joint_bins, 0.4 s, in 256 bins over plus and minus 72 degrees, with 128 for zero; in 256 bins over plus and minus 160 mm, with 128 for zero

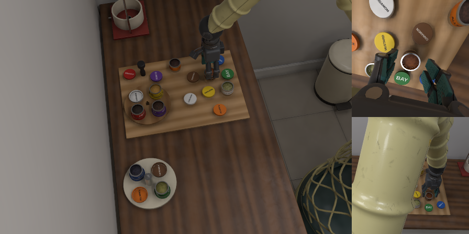R joints 152 20 -37 115 4 -32 -31, 520 -619 75, -1 0 -100, -25 -97 0, 64. Torso joints 598. Base. Camera 974 215 1341, -16 -47 -87, -91 41 -5

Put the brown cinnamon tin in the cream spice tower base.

125 131 129 128 128 133 128 147 128 128 128 128
